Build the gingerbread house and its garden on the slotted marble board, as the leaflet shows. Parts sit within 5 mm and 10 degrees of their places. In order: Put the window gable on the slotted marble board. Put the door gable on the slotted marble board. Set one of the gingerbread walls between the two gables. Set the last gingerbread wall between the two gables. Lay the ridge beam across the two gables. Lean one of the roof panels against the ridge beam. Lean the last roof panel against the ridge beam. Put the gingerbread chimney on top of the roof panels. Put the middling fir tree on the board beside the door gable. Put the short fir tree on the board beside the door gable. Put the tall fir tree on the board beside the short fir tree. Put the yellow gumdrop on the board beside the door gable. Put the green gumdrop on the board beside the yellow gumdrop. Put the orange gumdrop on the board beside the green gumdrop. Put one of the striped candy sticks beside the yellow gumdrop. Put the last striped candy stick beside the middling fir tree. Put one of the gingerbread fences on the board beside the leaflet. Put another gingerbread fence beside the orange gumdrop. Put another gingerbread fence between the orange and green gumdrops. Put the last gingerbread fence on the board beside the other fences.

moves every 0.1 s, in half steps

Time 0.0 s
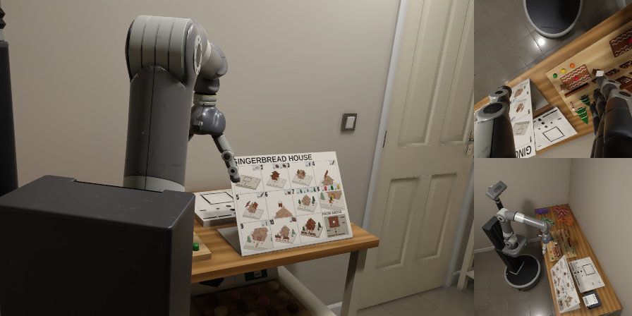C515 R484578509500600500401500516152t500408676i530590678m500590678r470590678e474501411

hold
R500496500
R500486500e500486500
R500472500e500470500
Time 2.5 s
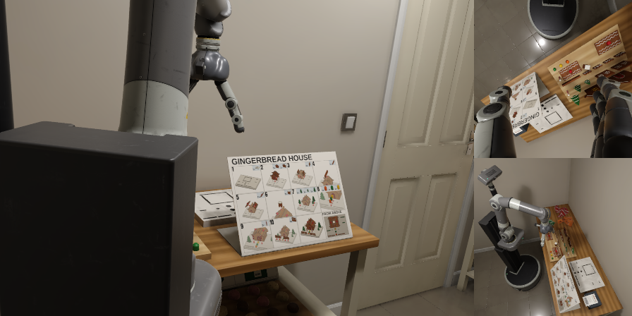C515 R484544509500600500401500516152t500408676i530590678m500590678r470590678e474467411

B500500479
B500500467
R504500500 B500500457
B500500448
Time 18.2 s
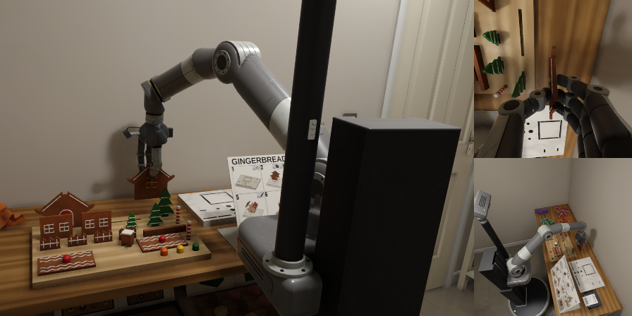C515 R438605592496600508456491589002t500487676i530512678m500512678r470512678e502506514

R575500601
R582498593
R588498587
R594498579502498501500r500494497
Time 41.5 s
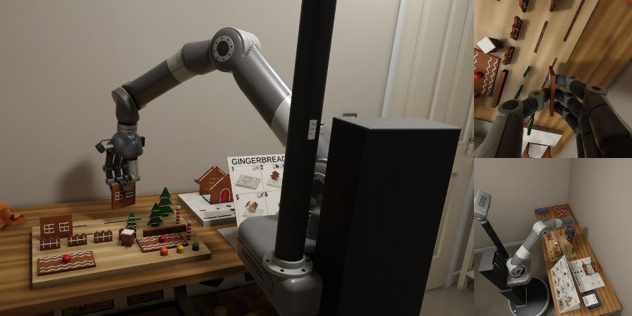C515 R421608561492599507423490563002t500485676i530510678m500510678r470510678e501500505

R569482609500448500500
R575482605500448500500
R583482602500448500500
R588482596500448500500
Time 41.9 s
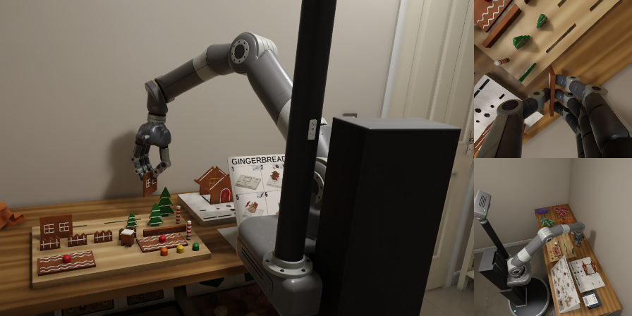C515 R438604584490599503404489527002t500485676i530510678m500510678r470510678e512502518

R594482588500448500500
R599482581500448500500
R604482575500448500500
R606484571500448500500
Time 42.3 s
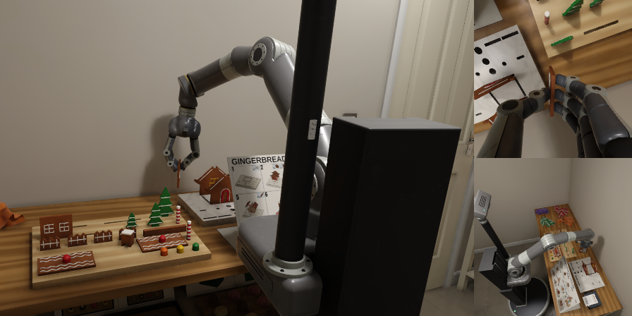C515 R461600602489599499401489488002t500485676i530510678m500510678r470510678e525504527

R599486563500448500500
R588488554500450500500
R568494543500460500500
R551500532501476498500r500494497
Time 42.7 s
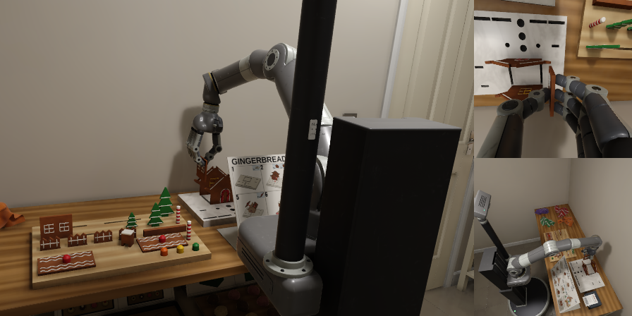C515 R479598613489599495411488456002t500485676i530510678m500510678r470510678e535507534

R534510522501490498500
R521516512
R511510505
R504502502
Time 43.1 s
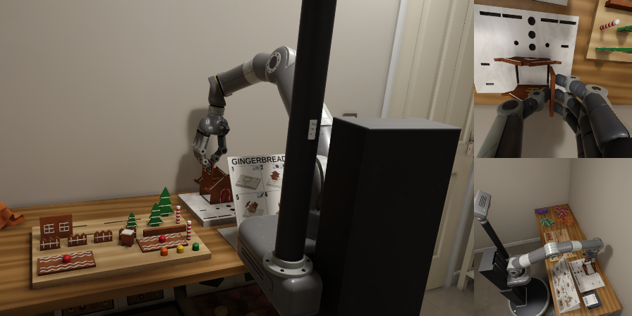C515 R483601616490599495412489454002t500485676i530510678m500510678r470510677e537509536

hold
hold
R497518501499500497500
R497536501499502497500
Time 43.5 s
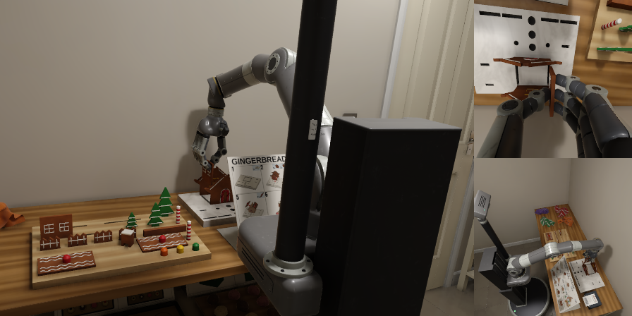C515 R482603616491599495412490454002t500485676i530510678m500510678r470510677e537510536

R497556501
R500564500
R500558500
R500542500
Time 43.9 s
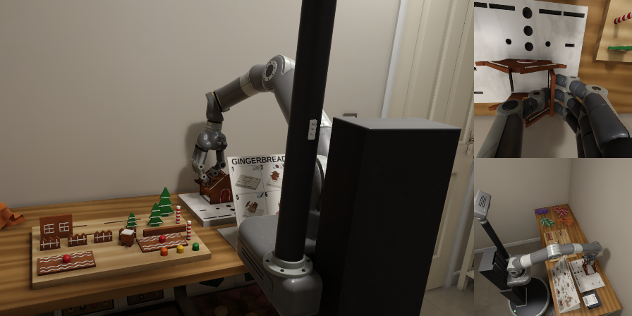C515 R482616616492600495411490455002t500485676i530510678m500510678r470510677e536515539

R500520500
hold
hold
hold
R500502500
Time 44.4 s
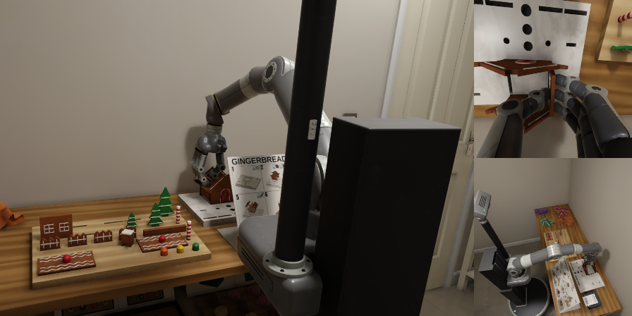C515 R482618616491600495411490455002t500485676i530510678m500510678r470510677e536516540

R500504500
R500508500
R500510500
R500510500
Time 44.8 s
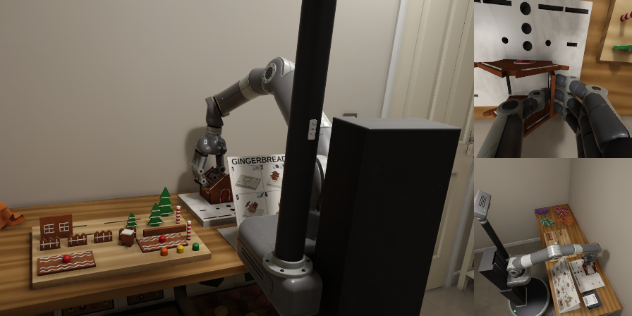C515 R482619616491600495411490455002t500485676i530510678m500510678r470510677e536516540

R500510500
R501510498
R500512500
R500516500
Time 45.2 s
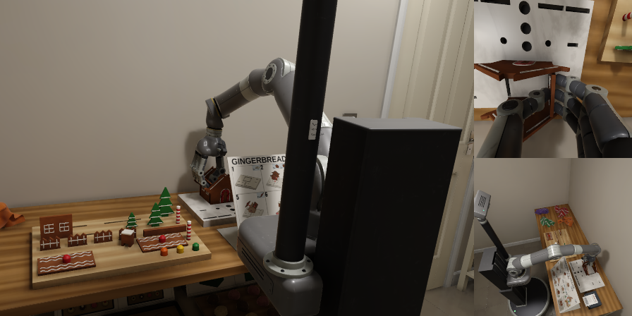C515 R482621616491599495411490455002t500485676i530510678m500510678r470510677e536517540

R499500502
hold
hold
hold
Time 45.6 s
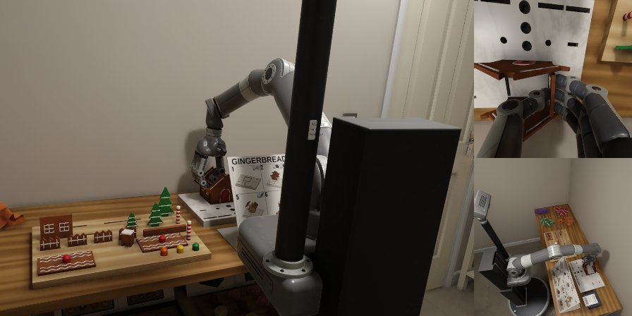C515 R482621616491600495411490455002t500485676i530510678m500510678r470510677e536517540

hold
hold
R500492500
R500484500
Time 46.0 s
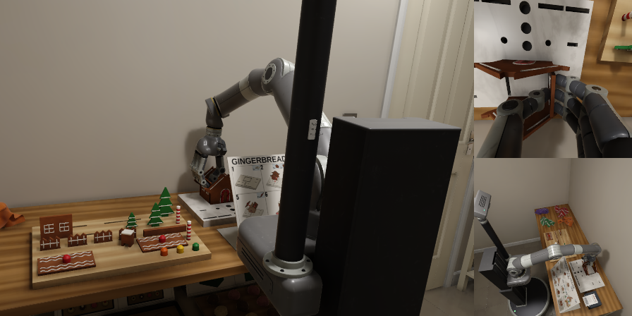C515 R482620616491600495411490455002t500485676i530510678m500510678r470510677e536517540

R500482500
R500486500
R500492500
hold
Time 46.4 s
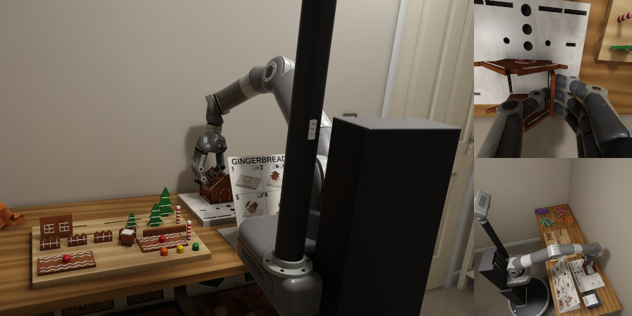C515 R482617616491600495411490455002t500485676i530510678m500510678r470510677e536515539

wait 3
R500500500499500497500
R500504500
R500508500497500497500
R500510500
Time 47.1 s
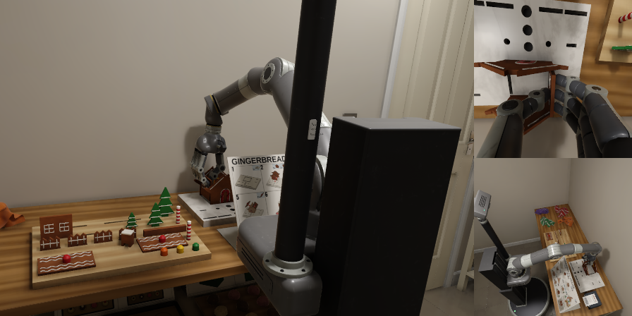C515 R482618616493600494411491455002t500485676i530510678m500510678r470510677e534517540

R500512500
R501512498
R500510500
R500510500
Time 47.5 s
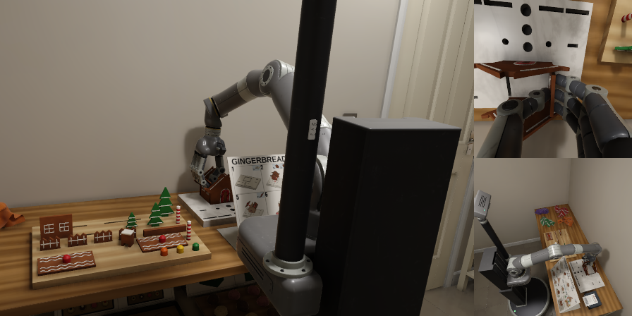C515 R482621616494600493411491455002t500485676i530510678m500510678r470510677e534518541

R500510500
R500510500
R500510500
R500508500
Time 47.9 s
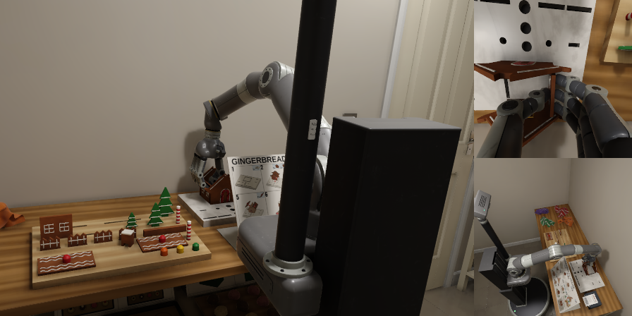C515 R482623616494600493411491455002t500485676i530510678m500510678r470510677e534519541

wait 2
R500502500t500506497i500496498m500496499r500497499
Rt500501500i500499500m500499500r500499500
Rt500499500i500501500m500501500r500501500
Rt500498500i500503500m500503500r500503500
Rt500496500i500504500m500504500r500504500
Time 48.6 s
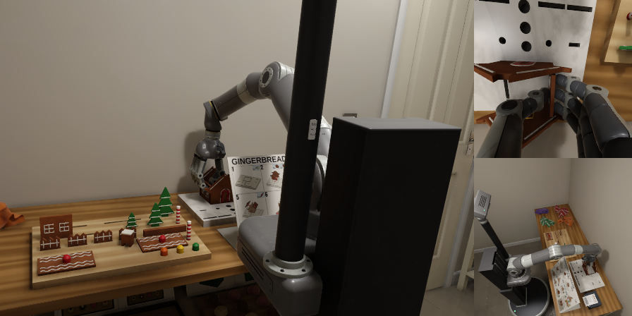C515 R482624616494600494411491455005t500483676i530512679m500512679r470512678e534520541

Rt500494500i500508500m500508500r500506500
Rt500496500
Rt500498500r500504501
hold
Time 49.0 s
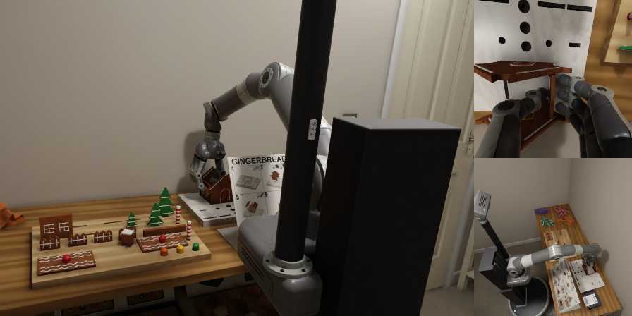C515 R482624616494600493411491455017t500478676i530519679m500519679r470518678e534520541

hold
R500490500r500501500
R500470500
R500454500
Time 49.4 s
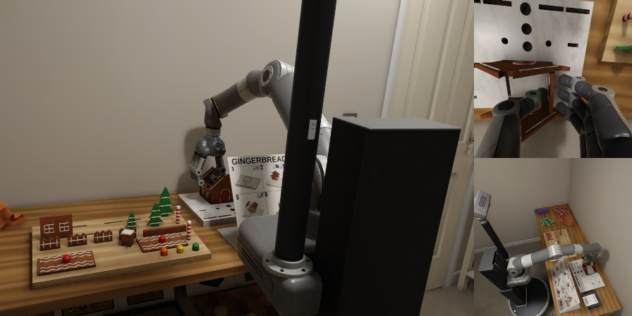C515 R482619616494600494411491455018t500478676i530519679m500519679r470519678e534518541

R499450497
R492454490
R477460478500502500500
R460468462500512500500
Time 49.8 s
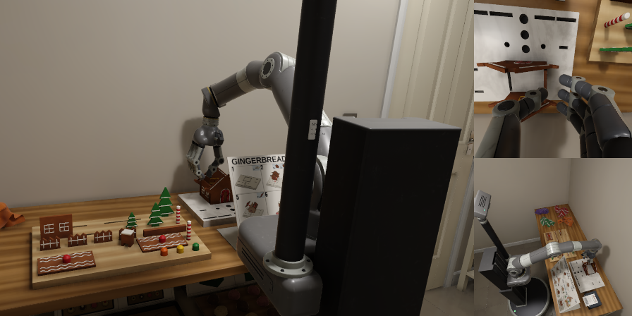C515 R479610612493600494410491456018t500478676i530519679m500519679r470519678e534513537

R443474447500530500500
R428478431500542500500
R416482419500542500500
R410482414500542500500
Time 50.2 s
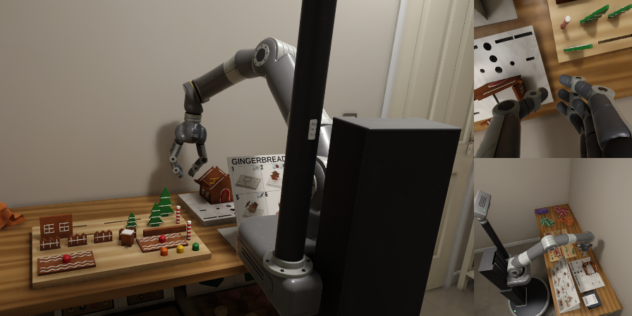C515 R462605597492600497402491485018t500478676i530519679m500519679r470519678e527504529

R408484413500542500500
R408486413500542500500
R408488413502542501500
R409492411502542501500
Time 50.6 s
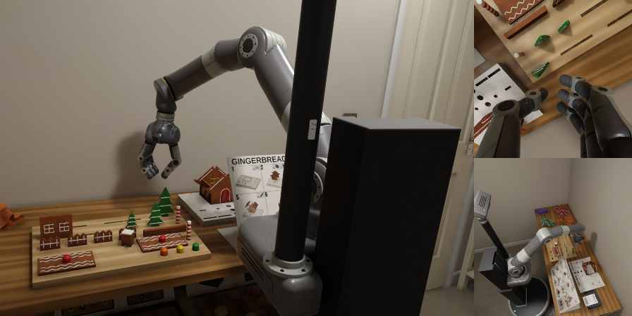C515 R441602578491600500402491518018t500478676i530519679m500519679r470519678e517498518

R409496411499542502500
R406500412499542502500
R408504413500542500500
R407508411502542501500
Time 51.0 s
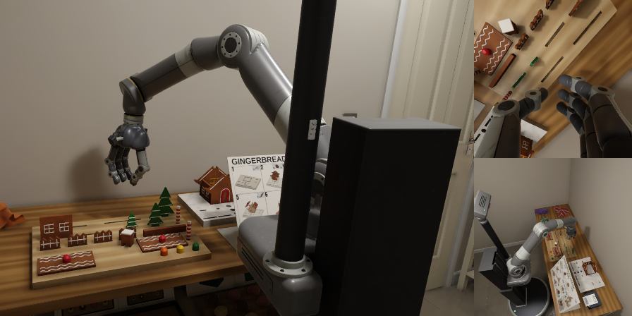C515 R420603558492600503413491548018t500478676i530519679m500519679r470519678e505498507

R408512413502542501500
R408514413500542500500
R408516413500542500500
R410520414502542501500
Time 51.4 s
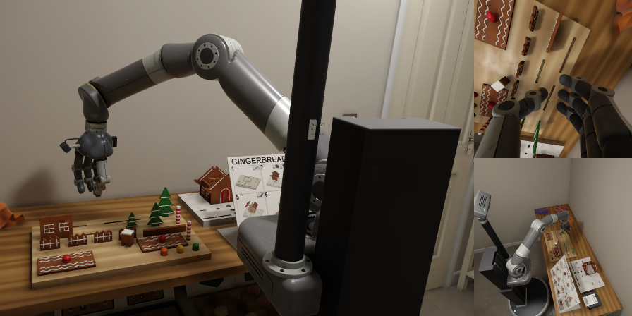C515 R400606539494600506433491574018t500478676i530520679m500519679r470519678e491504497

R413520418502544501500
R424518427502540501500
R440518444502528501500
R459520461502518501500
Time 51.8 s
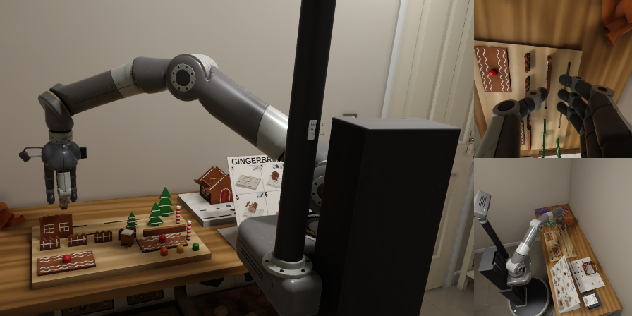C515 R384611524496600509455490589018t500478676i530520679m500519679r470519678e478515487

R473522477
R484520486
hold
hold
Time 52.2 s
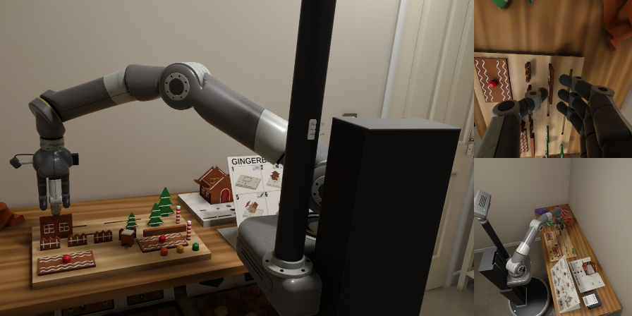C515 R381614521496599509457490590018t500478676i530520679m500519679r470519678e475520485

R502498501
hold
R500506500
R500516500
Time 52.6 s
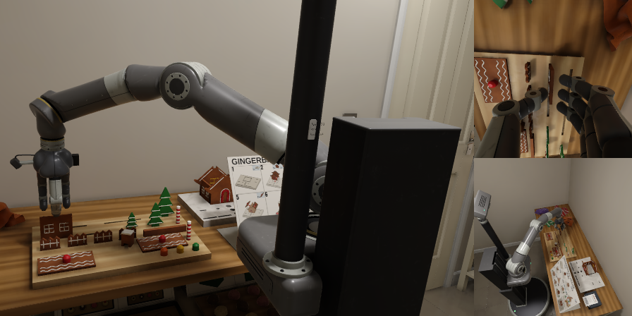C515 R381615521496599509457490590018t500478676i530520679m500519679r470519678e475520485

R499528502
R499536502
R500534500
R500524500
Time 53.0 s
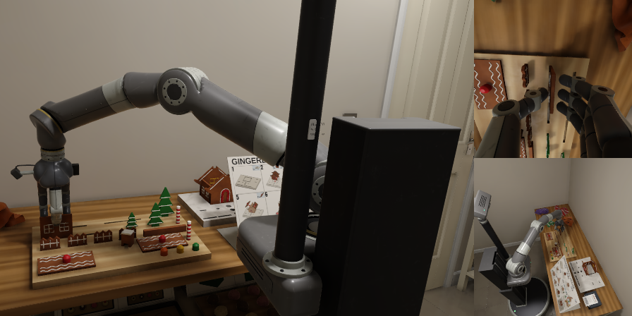C515 R381622522496600509457490590018t500478676i530520679m500519679r470519678e473523486

R500514500
hold
hold
hold
R502500501t500506500i500494500m500494500r500494500
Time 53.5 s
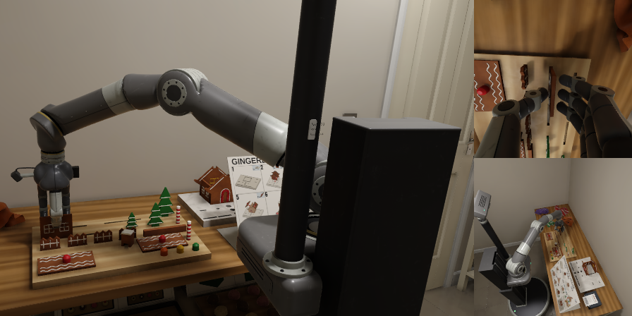C515 R381623522496599509457490590018t500478676i530520679m500519679r470519678e473524486

hold
Rt500506500i500494500m500494500r500494500
Rt500506500i500494500m500493500r500494500
Rt500506500i500494500m500494500r500494500
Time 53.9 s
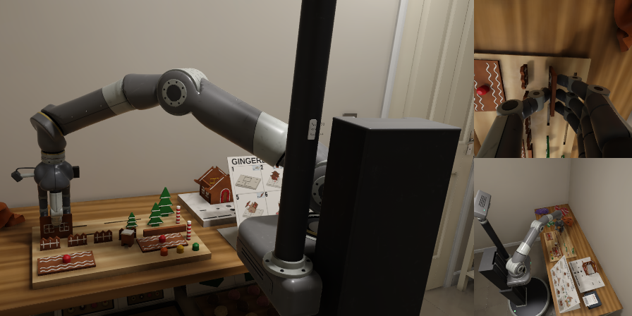C515 R381623522496599509457490590005t500484676i530513679m500513679r470512679e473524486

Rt500501499i500497499m500498499r500499499
Rt500505497i500497498m500497498r500498498
Rt500510495i500496497m500495497r500496497
Rt500513494i500495497m500494497r500494497
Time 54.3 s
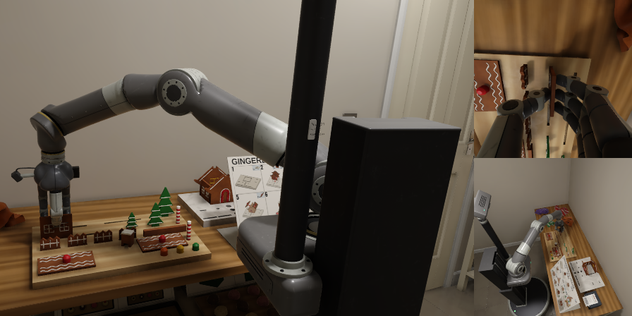C515 R381624522496599509457490590003t500485676i530511678m500511678r470511678e473524486

Rr500494498
Rt500512495
hold
hold
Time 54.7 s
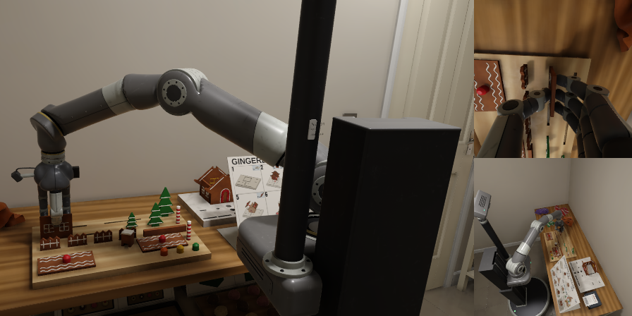C515 R381624522496599509457490590002t500486675i530511678m500511678r470511678e473524486

R500484500
R500470500
R500462500
R502464501
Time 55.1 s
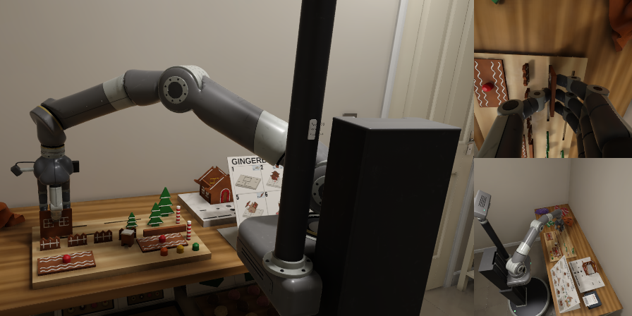C515 R381618522496599509457490590002t500486675i530511678m500511678r470511678e474522486

R506466505
R516468512
R532466526498508499500
R548464540498518499500
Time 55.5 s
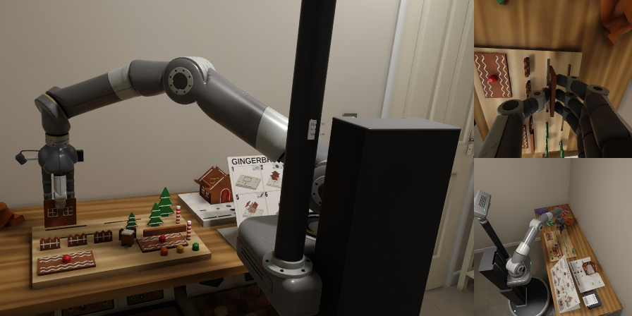C515 R385611525496600509459490591002t500486675i530511678m500511678r470511678e477516486

R564460556500526500500
R578454569500530500500
R585450573500532500500
R589450574501532498500
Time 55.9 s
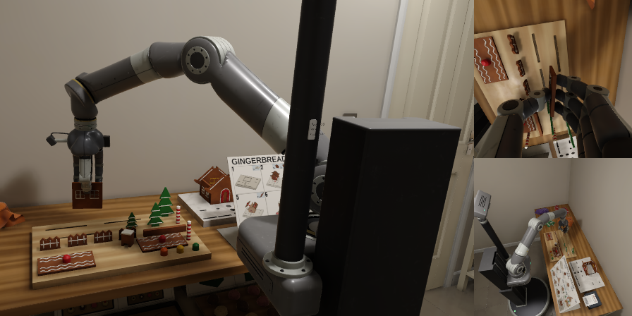C515 R398603537497599510477490597002t500486675i530511678m500511678r470511678e487504490

R589452574499530497500
R587454573498530499500
R588456576501532498500
R590458577501532498500
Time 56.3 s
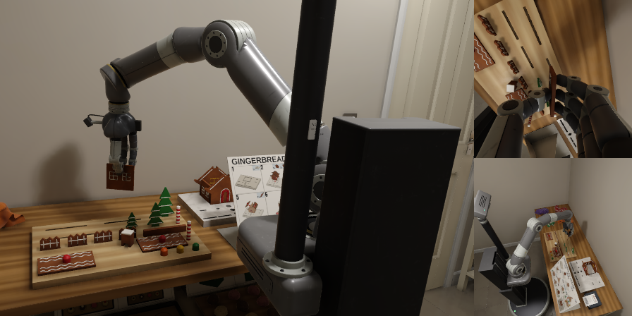C515 R421591555500599510504490599002t500486675i530511678m500511678r470511678e498495493

R590462577501532498500
R591466580499532497500
R591472580498532499500
R593478580500532500500
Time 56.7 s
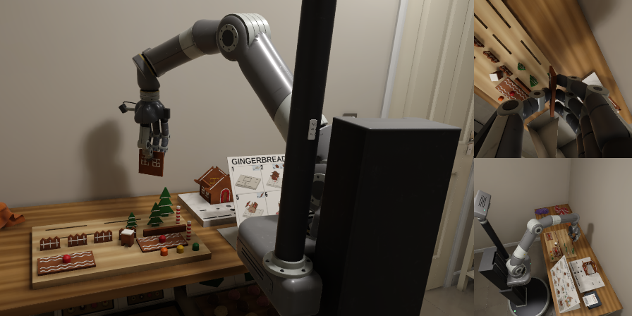C515 R441584573503600509528490596002t500486675i530511678m500511678r470511678e506491497

R594482579501532498500
R593484580501532498500
R593490580501532498500
R595496581501534498500
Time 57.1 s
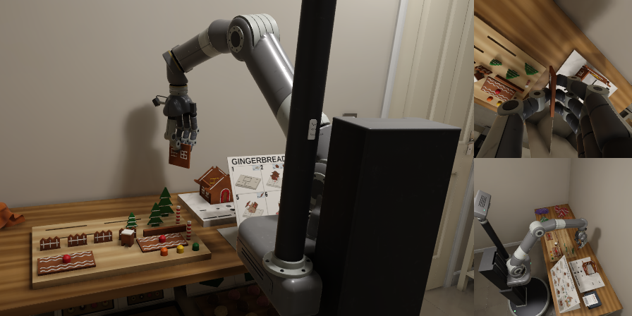C515 R462580591505599509551490586002t500486675i530511678m500511678r470511678e511491504

R596502582501534498500
R595506581500532500500
R595506581500532500500
R593508580503534499500
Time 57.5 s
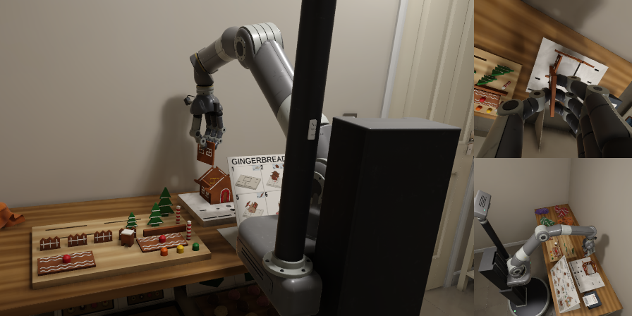C515 R483581609508599506571490570002t500486675i530511678m500511678r470511678e515496514

R586514575503538499500
R579520567500540500500
R564530556500528500500
R551540543503512499500
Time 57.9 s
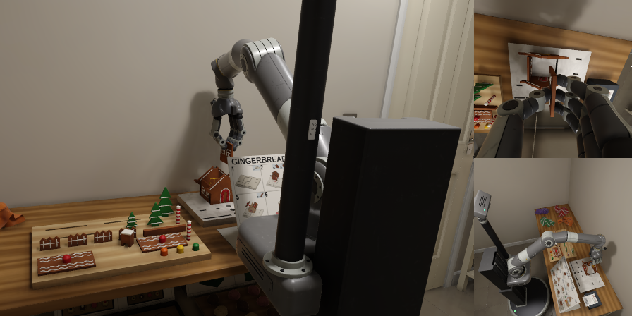C515 R501586624509599504587490549002t500486675i530511678m500511678r470511678e519506526

R535554529503504499500
R524560520
R513554510
R505540503
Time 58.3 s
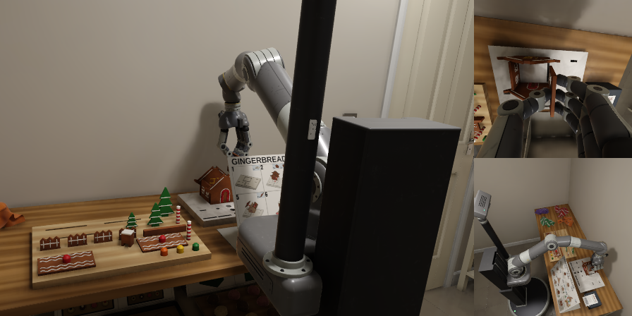C515 R506597629510599504588489547002t500486675i530511678m500511678r470511678e520511531

R501520498
hold
hold
R498516499500502500500
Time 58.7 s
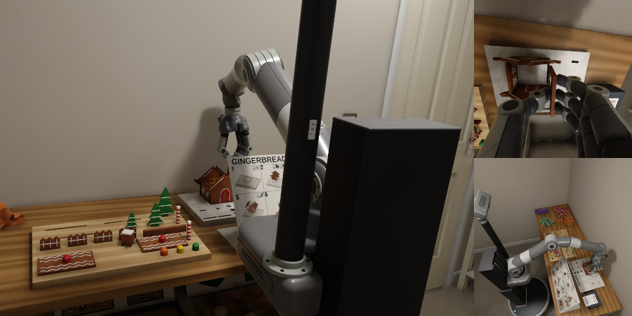C515 R507601629510599505588489547002t500486675i530511678m500511678r470511678e520511531

R497536501
R497556501
R500564500
R501556498
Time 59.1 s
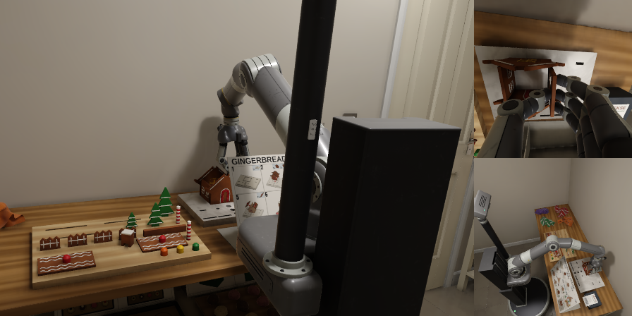C515 R506612629510599504588489546002t500486675i530511678m500511678r470511678e519515533

R500540500
R500520500
hold
hold
